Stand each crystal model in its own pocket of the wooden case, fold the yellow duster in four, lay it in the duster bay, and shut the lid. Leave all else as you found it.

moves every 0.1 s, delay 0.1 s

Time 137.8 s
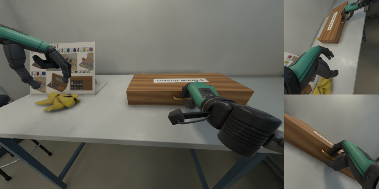C531 R541560329506577564508436576020t515529625i524565625m506564625r490540565l478539559e613557244 L433528315500600500423500436049t516485625i524421625m506422626r490459566l479461560e377529245 E506505

Rl500500501
R500500500m501502501
R499500499
R499497497497500500500
R499492494494500500500m500502501
R499484492490500500500m499500500
R499477490487500500500m499499500
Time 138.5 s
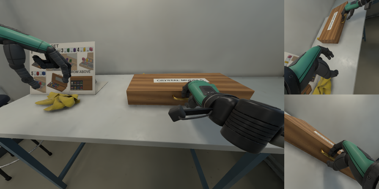C531 R541557326506582557509442581021t515529625i524564625m507566626r490540566l478539559e612555246 L433528315500600500423500436049t516485625i524421625m506422626r490459566l479461560e376529245 E506505

R500469492485500501500
R500462496484500501500e489475519
R500457499484499501500
R500457500485500501500
R499466500488500501500
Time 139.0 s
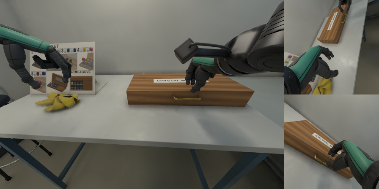C531 R541540324504594534509466593020t515529625i524564625m506565626r490540566l478539559e607545254 L433528315500600500423500436049t516485625i524421625m506422626r490459566l479461560e377529245 E506505

R499477501492500501500
R500488501
R501496500499500500500
hold
hold
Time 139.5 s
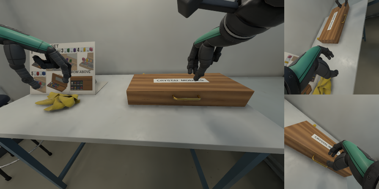C531 R540532323503597524509476597020t515529625i524564625m506565626r490540566l478539559e602538260 L433528315500600500423500436049t516485625i524421625m506422626r490459566l479461560e377529245 E506505

hold
hold
hold
R500501501
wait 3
B501500500
B504500500
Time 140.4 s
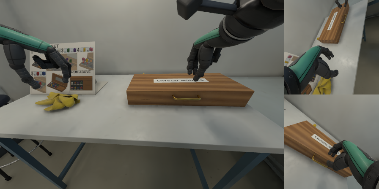C531 R540532324503597524509476597020t515529625i524564625m506565626r490540566l478539559e602539260 L433528315500600500423500436049t516485625i524421625m506422626r490459566l479461560e377529245 E506505

B510500500
B516500500
B521500500
B525500500
B528500500
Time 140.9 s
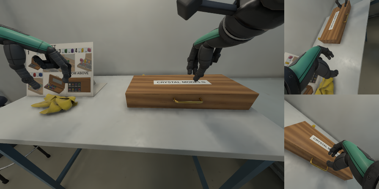C531 R540532324503597524509476597020t515529625i524564625m506565626r490540566l478539559e602539260 L433528315500600500423500436049t516485625i524421625m506422626r490459566l479461560e377529245 E506505

B531500500
B533500500
B534500500
B533500500
B532500500
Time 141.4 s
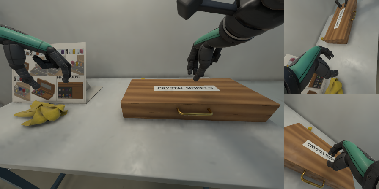C531 R540532324503597524509476597020t515529625i524564625m506565626r490540566l478539559e602538261 L433528315500600500423500436049t516485625i524421625m506422626r490459566l479461560e377529247 E506505

B529500500
B526500500
B522500500
B518500500
B512500500
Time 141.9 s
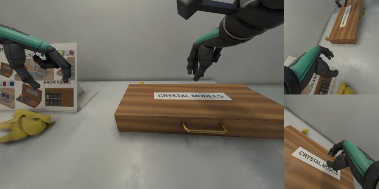C531 R540532324503597524509476597020t515529625i524564625m506565626r490540566l478539559e602538260 L433528315500600500423500436049t516485625i524421625m506422626r490459566l479461560e377528246 E506505

B506500500
hold
hold
L500499499
hold
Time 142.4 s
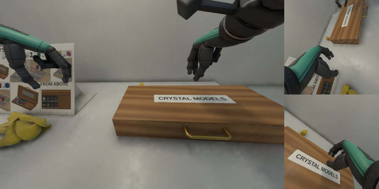C531 R540532324503597524509476597020t515529625i524564625m506565626r490540566l478539559e602539260 L433528315500600500423500436049t516485625i524421625m506422626r490459566l479461560e377529245 E506505

hold
hold
hold
L507501505500497500500t500497499i500501500m500502499
L515502512500492499500t500493499i500504500m500504499r500500498l500500499
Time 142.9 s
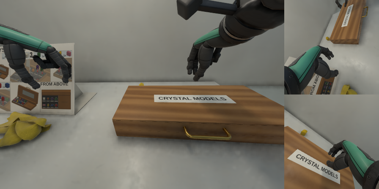C531 R540532324503597524509476597020t515529625i524564625m506565626r490540566l478539559e602539260 L434528316500600500424500435048t516485625i524421625m506422625r490459566l479461560e377528246 E506505

L526504521500486498500t500498500i500502500m500501500r500501500l500501500
L536506529500480497500t499501500m500499500
L543507535500477497500i500499500r500500501
L546507538501475497500m500499500l500499500
L547507538501474496500t500501500l500499500e529483530
